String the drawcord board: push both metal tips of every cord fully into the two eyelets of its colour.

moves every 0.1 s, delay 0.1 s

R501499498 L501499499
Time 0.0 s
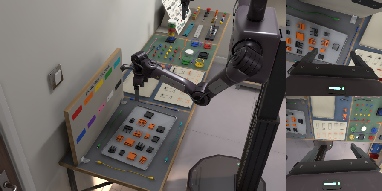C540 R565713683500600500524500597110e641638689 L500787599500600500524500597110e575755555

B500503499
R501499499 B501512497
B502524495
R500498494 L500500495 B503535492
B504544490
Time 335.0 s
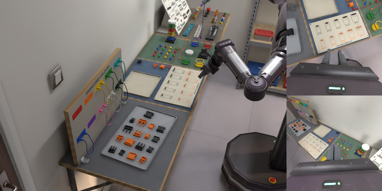C540 R606731763423558474468500595002e726721768 L588785634465587535571500570023e629735538

hold
hold
hold
hold
hold
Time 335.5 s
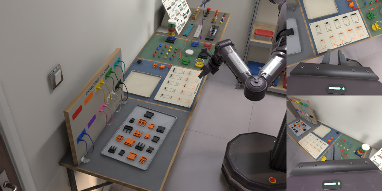C540 R606731763423558474468500595002e726721768 L588785634465587535571500570023e629735538

B501503500
B501508500
B502513500
R500498496 B503518500
B505523500
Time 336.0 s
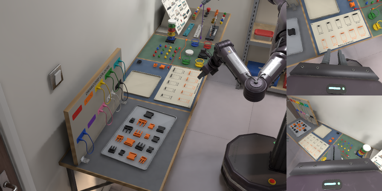C540 R604731759422558474468500595002e724721763 L585785629465587535571500570023e626735533

B506529499
B506534499
B507538499
B508542500
B509546500
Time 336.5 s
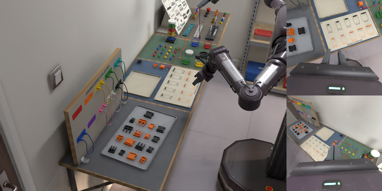C540 R593731742422558474468500595002e713721747 L575785613465587535571500570023e616735517

B509550499
B510554499
B510557499
B511560499
B512563499
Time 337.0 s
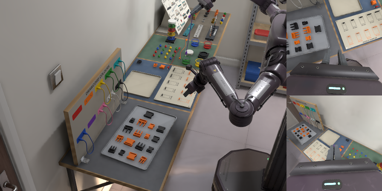C540 R577731716422558475469500595002e698721720 L558785587465587536571500570023e599735491

B512565499
B512567499
B513569499
B513570499
B513570499
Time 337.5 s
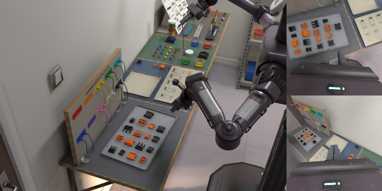C540 R557731685422558475469500595002e678721688 L538785555466587536572500570023e578735459

B513571499
B513571499
B513571499
B513570499
B513568499
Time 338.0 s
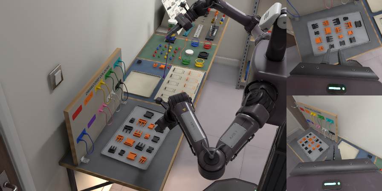C540 R537731651422558475469500595002e657721654 L517785522466587536572500569023e556735426

B512567499
B512565499
B512563499
B511560499
B510557499
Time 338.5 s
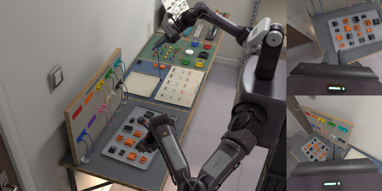C540 R517731621422558476470499595002e638721624 L497785492466587536572500569023e536735396

B510553500
B509550500
B508546499
B508542499
B507537499
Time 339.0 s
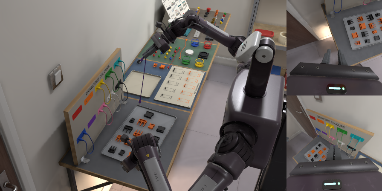C540 R503731598422558476470499595002e623721601 L482785469466587536572500569023e521735373

B506533500
R502500501499500500500 B505528500
B505523500
B504518499
B502512499
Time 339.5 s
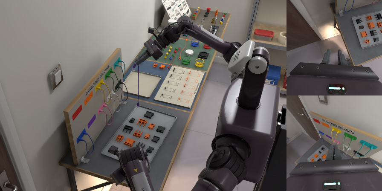C540 R495731586422558476470500595002e615721588 L474785457466587536573499569023e513735360

B501507500
hold
hold
hold
hold
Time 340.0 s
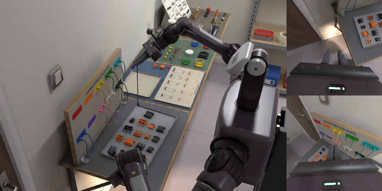C540 R494731585422558475470500595002e614721587 L473785456466587536573500569023e512735359

hold
hold
hold
hold
hold
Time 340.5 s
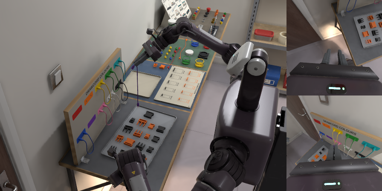C540 R494731584422558475470500595002e614722587 L473785455466587536573500569023e512735359

R497500492500501500500
R492501484500503501500 L501500499500500500532
R486502472500505502500 L500503501502503502500
R481503463500507502500 L500508505505507505500
R477504457499509502500 L500514509510512507500
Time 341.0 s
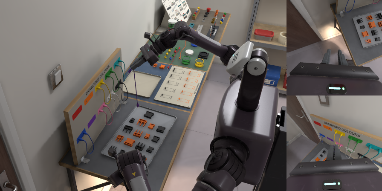C540 R487733574419556481477500597002e611725587 L473787457465584541576500565037e514735356

R476504455499509502500 L500519513514516509500
R476504454500509502500 L499521515516518511500
R476503455500509502500 L499521516518519511500
R475504456500509503500 L500521515518519510500
R476505457500508503500 L501519513517517508500
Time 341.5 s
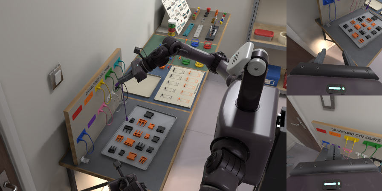C540 R473735550415553495494500600002e591732583 L472798465472562573593499537055e524734349

R477505456500509502500 L502514510514513506500
R477504457500509502500e453504478 L502509507510508504500
R477503457500509502500e454502475 L502504503505504502500
R478503458501509503500e456502470 L502500501
R480504461501508502500e461502471
